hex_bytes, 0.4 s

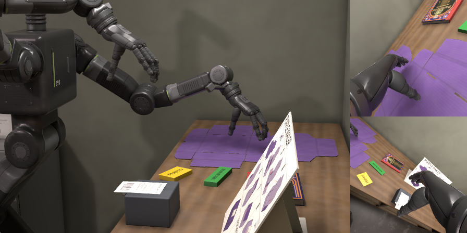R -114 216 1408, 0 100 0, 98 0 -18, 96, tips 15 -12 123, 21 106 124, 4 106 125, -13 107 122, -28 104 102. L 229 489 1827, 0 100 0, -80 0 59, 96, tips 15 12 123, 21 -106 124, 4 -106 125, -13 -107 122, -28 -104 102. Base. Camera 1398, 0 22 97, 100 2 0

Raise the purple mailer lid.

80E8007FC8008008000008008008008008008008008008008008008008008008007F580380380080080000080080080080080080080080080080080080080080080080F84C82D
